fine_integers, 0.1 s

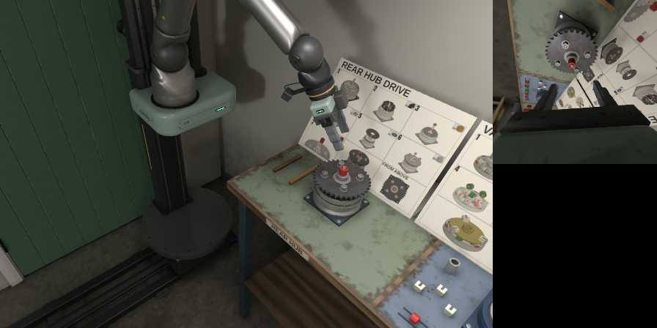R 634 134 1015, 44 24 -86, -51 86 -2, 70. Base. Camera 1063 -514 1559, -59 48 -65, 62 78 1
63448,13387,101523,-6976,25313,1667,7034,0,0,0

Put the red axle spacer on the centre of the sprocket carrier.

60891,12746,103425,-6985,25345,1684,7034,0,2,0
